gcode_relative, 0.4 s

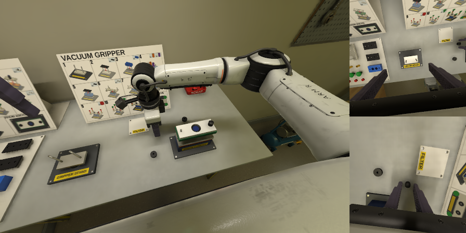R 432 -8 851, 0 0 -100, 100 -1 0, 34. L 401 331 1083, 0 0 -100, 0 -100 0, 128. Base. Head -14 51. Camera 144 -19 1286, 61 -15 -78, -24 -97 0

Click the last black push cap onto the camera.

T1 G91 G1 X0.2 Y0.5 Z-15.5
